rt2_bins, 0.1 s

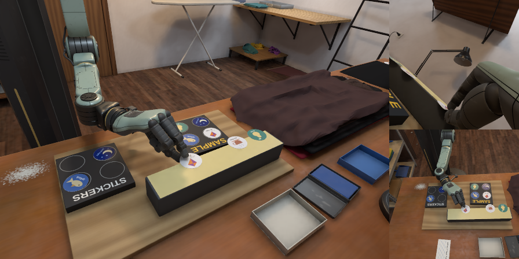R 435 -449 87, 66 -42 -63, 57 -27 77, 0, tips 19 44 149, 22 64 151, 8 53 90, -14 48 80. Base. Camera 430 -871 457, 7 81 -58, 100 -5 6

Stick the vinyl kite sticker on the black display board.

0 128 128 128 128 128 128 255 128 128 128 128 126 127 128 128 128 128 128 128 128 128 128
